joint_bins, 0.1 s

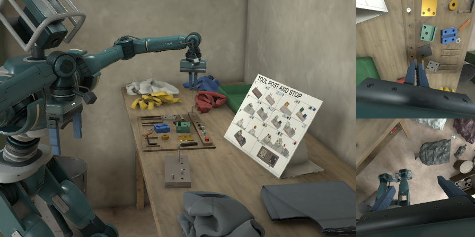R joints 134 81 -101 127 -64 112 -129, 290 -331 1059, 0 0 -100, 0 -100 0, 110. L joints 123 76 -116 73 -85 98 -87, 426 570 982, 0 1 -100, -99 -13 0, 6. Torso joints 330. Base. Camera 857 -1369 1519, -24 92 -32, 97 25 0

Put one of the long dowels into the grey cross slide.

128 128 128 128 128 128 128 255 126 126 131 143 131 127 151 1 128 128 128 128
